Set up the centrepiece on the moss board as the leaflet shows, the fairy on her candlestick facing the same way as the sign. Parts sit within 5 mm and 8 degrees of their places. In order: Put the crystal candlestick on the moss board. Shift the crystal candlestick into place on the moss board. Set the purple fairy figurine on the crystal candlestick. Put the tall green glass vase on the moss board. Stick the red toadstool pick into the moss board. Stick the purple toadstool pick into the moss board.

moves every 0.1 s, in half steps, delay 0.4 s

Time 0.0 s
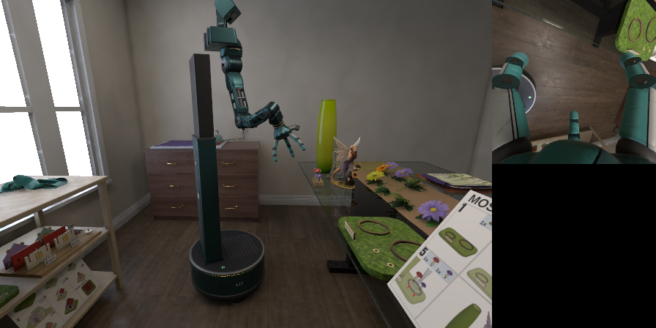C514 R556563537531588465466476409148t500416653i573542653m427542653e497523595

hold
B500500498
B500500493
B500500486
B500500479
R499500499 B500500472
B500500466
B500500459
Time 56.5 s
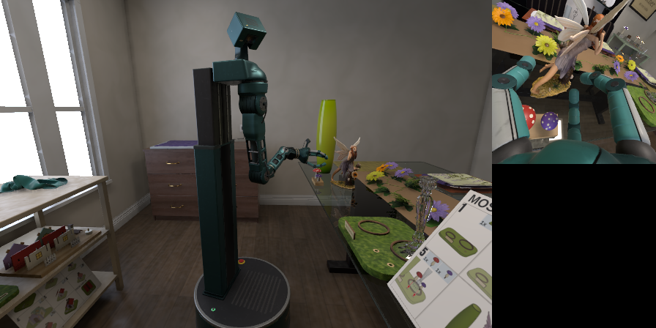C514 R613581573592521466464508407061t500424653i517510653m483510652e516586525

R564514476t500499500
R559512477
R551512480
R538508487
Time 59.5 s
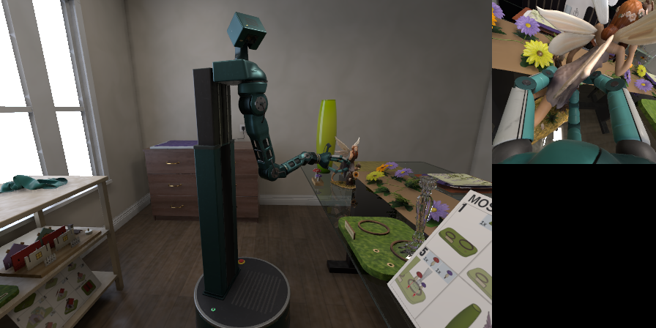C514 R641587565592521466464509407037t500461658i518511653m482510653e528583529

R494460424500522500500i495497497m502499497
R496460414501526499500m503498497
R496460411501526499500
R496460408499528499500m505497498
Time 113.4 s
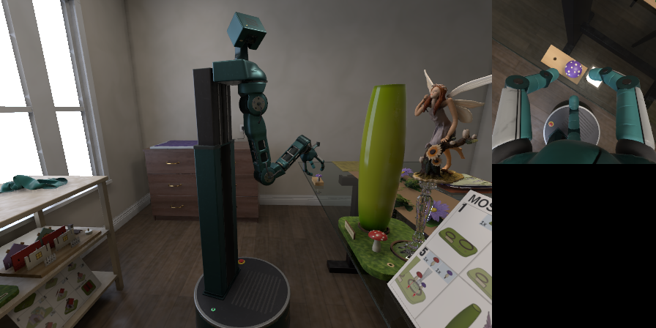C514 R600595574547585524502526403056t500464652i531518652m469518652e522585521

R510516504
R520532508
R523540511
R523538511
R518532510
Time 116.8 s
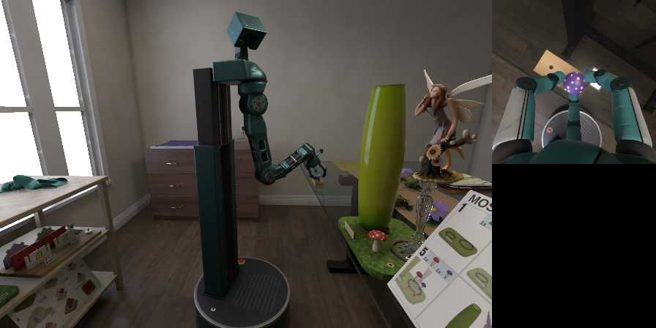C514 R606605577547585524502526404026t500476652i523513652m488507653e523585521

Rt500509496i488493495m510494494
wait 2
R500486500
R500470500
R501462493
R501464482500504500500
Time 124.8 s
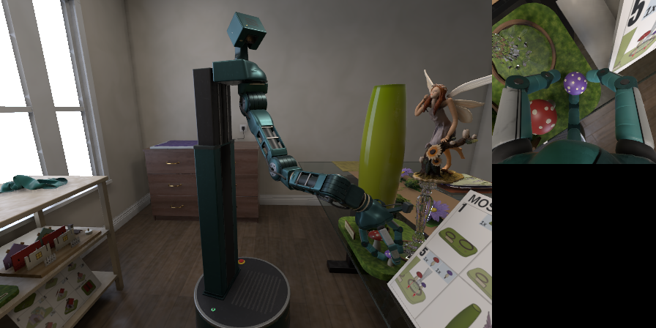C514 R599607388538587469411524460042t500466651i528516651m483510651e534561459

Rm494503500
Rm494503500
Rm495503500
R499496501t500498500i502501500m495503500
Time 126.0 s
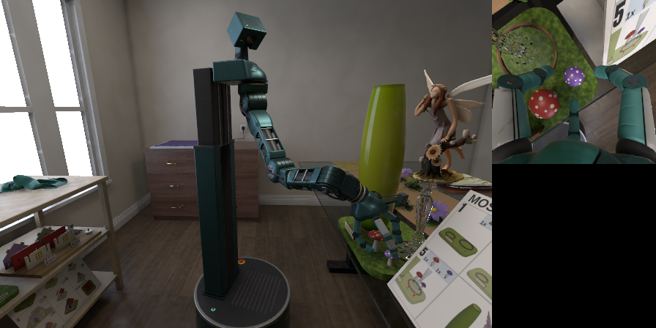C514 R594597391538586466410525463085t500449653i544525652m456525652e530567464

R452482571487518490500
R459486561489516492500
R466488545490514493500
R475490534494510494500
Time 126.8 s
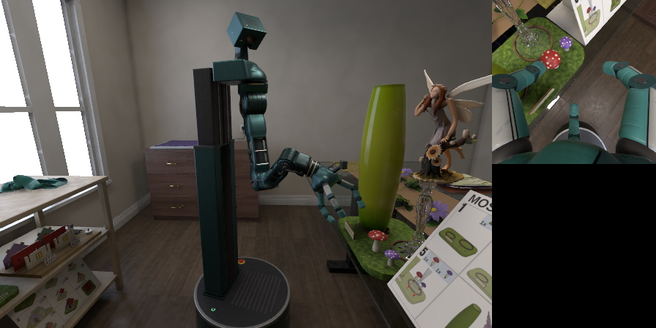C514 R574585413539572442408534481100t500442653i551529652m449529652e516584496

hold
hold
hold
hold
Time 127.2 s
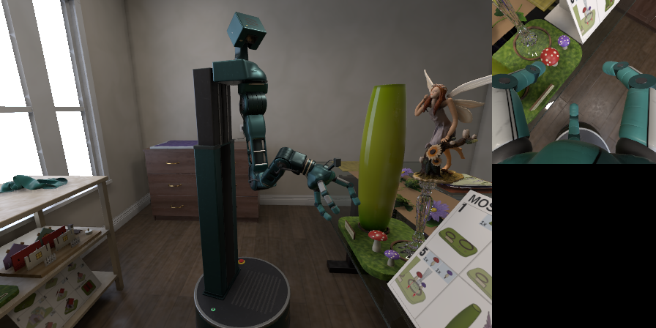C514 R572584415538571440408535483100t500442653i551529652m449529652e515585499

hold
hold
hold
hold
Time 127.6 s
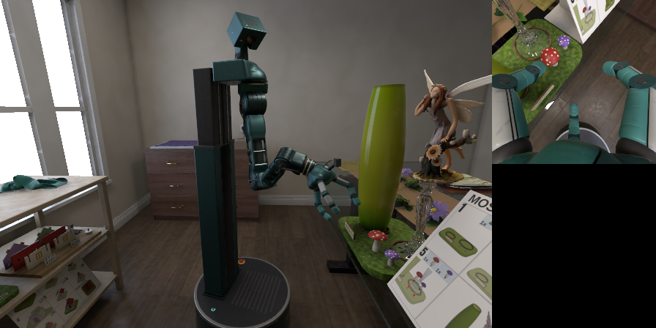C514 R572584415538571440408535483100t500442653i551529652m449529652e515585499

hold
hold
hold
hold
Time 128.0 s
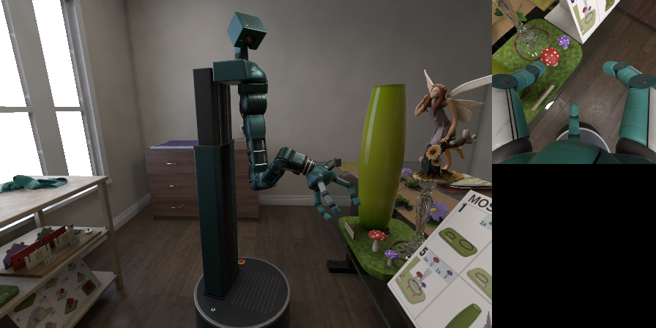C514 R572584415538571440408535483100t500442653i551529652m449529652e515585499

done
